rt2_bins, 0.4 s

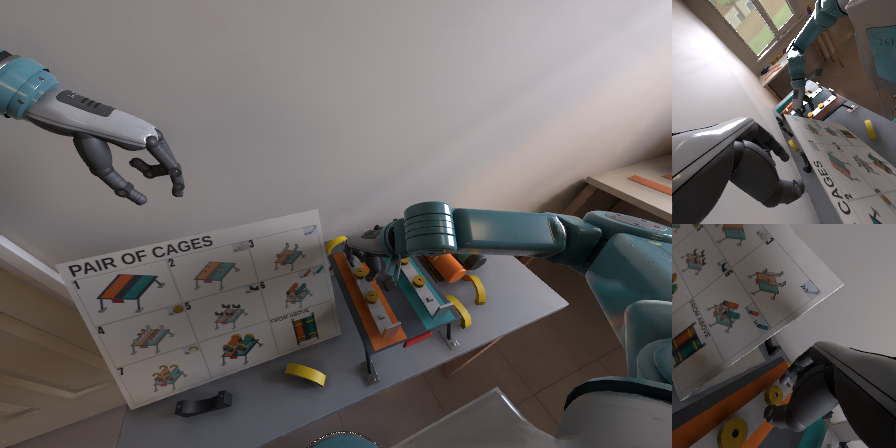R 421 -187 904, 0 0 -100, 94 34 0, 21, tips 15 22 124, 15 72 125, 6 43 74. L 513 122 1133, 0 0 -100, -3 100 0, 19, tips 16 -22 124, 16 -70 125, 7 -43 74. Base. Head -21 43. Camera 161 -29 1329, 68 -26 -69, -35 -94 0

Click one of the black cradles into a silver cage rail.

0 134 119 152 124 127 180 98 128 110 128 128 146 128 128 128 128 128 128 128 128 128 128 204 128 128 128 128 128 128 128 128 128 128 128 128 128 128
